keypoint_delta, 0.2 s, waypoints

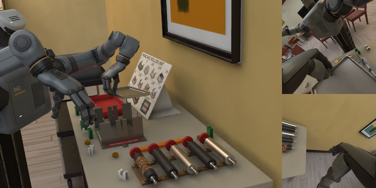R -207 329 874, 0 100 0, 92 0 -38, 96, tips 17 -13 122, 29 106 123, 6 107 125, -18 107 121. L -162 459 1487, 3 100 0, 88 -2 48, 0, tips 16 -40 123, 24 -54 125, 6 -52 123, -13 -49 121. Base. Camera 666, -2 31 95, 100 8 0

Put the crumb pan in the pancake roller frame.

R500500500 L453511505495501494492500504t510454468i497531482m500511494r501507496 B500500500
